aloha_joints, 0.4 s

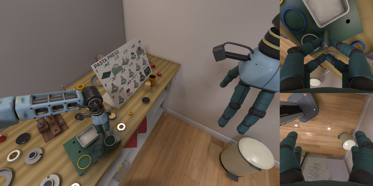R joints 118 70 -76 129 -56 113 -84, 302 -241 429, 0 0 -100, 88 -48 0, 112, tips 19 -66 131, 19 66 131, -19 66 131, -19 -66 131. L joints 80 42 -104 102 -100 72 73, 438 155 88, -4 -1 -100, 98 18 -4, 11, tips 19 13 131, 19 -14 131, -19 -6 128, -19 5 128. Torso joints 792. Base. Head -4 48. Camera 132 -5 665, 67 -4 -74, -6 -100 0
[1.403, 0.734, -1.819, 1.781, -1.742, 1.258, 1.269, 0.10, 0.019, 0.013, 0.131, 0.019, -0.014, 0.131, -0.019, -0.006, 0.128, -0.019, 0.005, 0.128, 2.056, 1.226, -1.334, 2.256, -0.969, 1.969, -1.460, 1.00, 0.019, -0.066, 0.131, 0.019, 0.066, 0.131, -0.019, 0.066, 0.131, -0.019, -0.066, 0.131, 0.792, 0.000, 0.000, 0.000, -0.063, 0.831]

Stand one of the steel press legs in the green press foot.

[1.397, 0.731, -1.822, 1.774, -1.747, 1.252, 1.269, 0.18, 0.019, 0.019, 0.131, 0.019, -0.019, 0.131, -0.019, -0.012, 0.129, -0.019, 0.011, 0.129, 2.056, 1.225, -1.334, 2.255, -0.969, 1.969, -1.461, 1.00, 0.019, -0.066, 0.131, 0.019, 0.066, 0.131, -0.019, 0.066, 0.131, -0.019, -0.066, 0.131, 0.792, 0.000, 0.000, 0.000, -0.063, 0.831]
